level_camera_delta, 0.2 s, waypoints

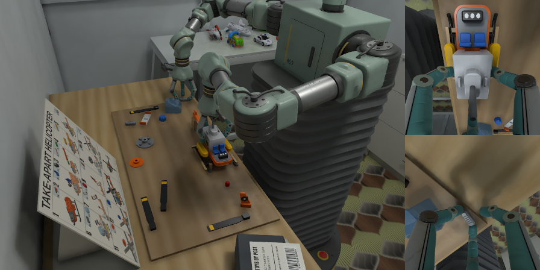R -75 660 1209, 0 100 0, 82 0 57, 38, tips 0 -29 146, 20 12 145, -25 15 147. L 39 604 852, 0 100 0, -64 0 -77, 68, tips 0 43 147, 36 -21 147, -35 -20 146. Base. Camera 686, 1 58 81, 100 -2 0

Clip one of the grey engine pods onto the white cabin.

R500486498500501500485t500503499i500500500m504494498 L500492500500500500508t500503500i504498500m497498500 B500500500
